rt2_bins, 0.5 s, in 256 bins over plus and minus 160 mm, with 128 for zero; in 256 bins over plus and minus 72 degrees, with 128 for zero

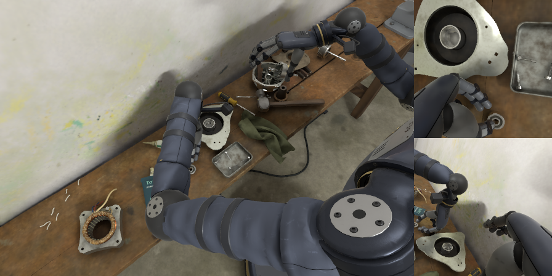R 466 -101 206, 17 47 -87, 66 60 45, 96, tips 15 -12 123, 21 106 124, 4 106 125, -13 107 122, -28 104 102. L 482 193 29, -44 57 -69, -47 51 72, 19, tips 15 -31 124, 24 -62 126, 7 -67 126, -10 -40 66, -21 -40 59. Base. Camera 137 405 783, 41 -33 -85, -66 -75 -3

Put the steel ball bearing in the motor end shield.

0 128 128 128 128 128 128 0 128 128 128 128 128 128 128 128 128 128 128 128 128 128 128 124 134 139 108 113 130 129 128 137 128 128 119 128 128 123 126 128 128 128 128 128 128 128 128 128
